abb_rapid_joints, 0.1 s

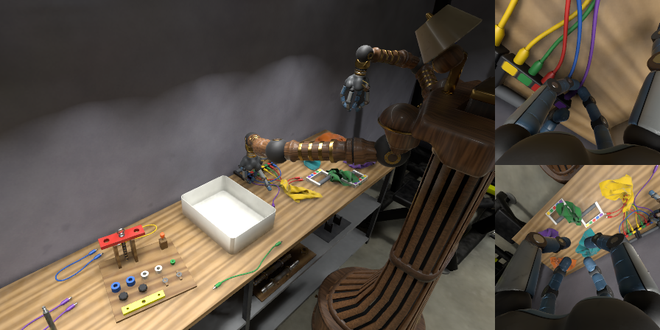R joints 58 103 -68 127 113 -99 65, 506 -213 486, 1 0 -100, 99 14 1, 44, tips 0 -32 178, 31 0 179, 0 31 178, -32 0 179. L joints 28 76 -106 61 87 -67 35, 821 204 19, 0 -5 -100, -100 -1 0, 163, tips 0 148 155, 9 1 178, 0 -34 132, -13 1 179. Torso joints 399. Base. Camera -287 1387 1170, 58 -60 -54, -69 -72 5
T_ROB_R: MoveAbsJ [58.0,102.6,-68.3,126.6,112.7,-99.0,64.9], vmax, fine, tool0;
T_ROB_R: g_MoveTo 43.5;
T_ROB_R: Set_thumb [0.0,-31.7,178.5];
T_ROB_R: Set_index [31.5,-0.1,178.6];
T_ROB_R: Set_middle [0.2,31.4,178.5];
T_ROB_R: Set_ring [-31.7,-0.1,178.7];
T_ROB_L: MoveAbsJ [28.1,75.5,-105.8,60.5,87.1,-67.3,35.2], vmax, fine, tool0;
T_ROB_L: g_MoveTo 163.0;
T_ROB_L: Set_thumb [0.0,148.4,154.7];
T_ROB_L: Set_index [9.0,1.2,178.0];
T_ROB_L: Set_middle [0.1,-34.2,132.3];
T_ROB_L: Set_ring [-12.7,1.0,178.9];
Set_torso [399.2];
Set_base [0.0,0.0,0.0];

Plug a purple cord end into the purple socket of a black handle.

T_ROB_R: MoveAbsJ [58.0,102.6,-68.4,126.5,112.7,-99.0,64.8], vmax, fine, tool0;
T_ROB_R: g_MoveTo 43.6;
T_ROB_R: Set_thumb [0.0,-31.8,178.5];
T_ROB_R: Set_index [31.3,-0.1,178.8];
T_ROB_R: Set_middle [0.2,31.5,178.5];
T_ROB_R: Set_ring [-31.8,0.0,178.7];
T_ROB_L: MoveAbsJ [27.6,75.1,-105.2,58.8,87.6,-67.3,33.4], vmax, fine, tool0;
T_ROB_L: g_MoveTo 163.1;
T_ROB_L: Set_thumb [0.0,148.0,155.0];
T_ROB_L: Set_index [-7.0,-0.7,167.0];
T_ROB_L: Set_middle [0.1,-34.3,132.3];
T_ROB_L: Set_ring [0.4,-0.9,172.8];
